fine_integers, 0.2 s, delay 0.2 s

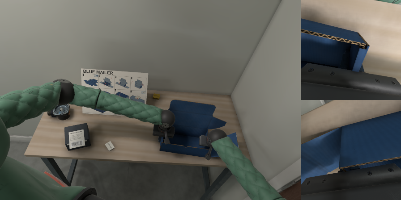R 736 -414 879, 36 9 -93, -23 97 0, 3. L 670 -175 869, 0 0 -100, -23 97 0, 11. Base. Camera 65 -263 1882, 64 19 -75, 35 -93 7
73605,-41350,87861,-3194,27462,650,266,66970,-17452,86922,-3674,31184,37,1059,0,0,0

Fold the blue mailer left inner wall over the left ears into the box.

73674,-41150,87091,-3084,27229,614,180,66956,-17322,86715,-3676,31158,-51,829,-1,-3,-3
